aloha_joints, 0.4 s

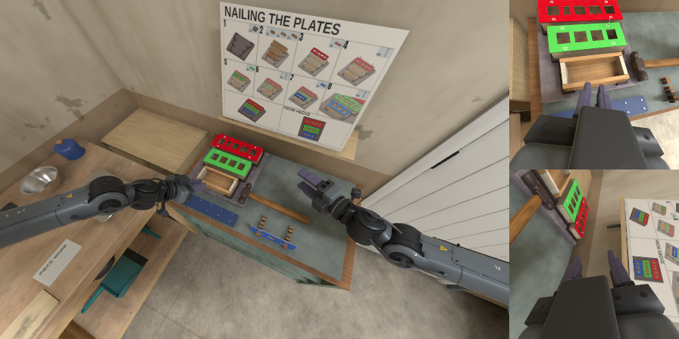R joints 91 62 -125 126 18 -19 -14, 520 -107 231, 70 67 -26, 19 18 96, 50. L joints 86 75 -110 121 -24 -15 86, 503 259 130, 57 -41 -71, -58 -81 0, 14. Torso joints 390. Base. Head 8 58. Camera 228 10 729, 53 7 -85, 14 -99 0
[1.504, 1.317, -1.924, 2.111, -0.410, -0.255, 1.502, 0.15, 1.593, 1.083, -2.176, 2.196, 0.318, -0.327, -0.252, 0.53, 0.390, 0.000, 0.000, 0.000, 0.139, 1.011]

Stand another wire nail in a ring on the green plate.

[1.391, 1.346, -1.995, 2.094, -0.245, -0.251, 1.369, 0.15, 1.592, 1.082, -2.176, 2.195, 0.319, -0.328, -0.253, 0.53, 0.390, 0.000, 0.000, 0.000, 0.139, 1.012]
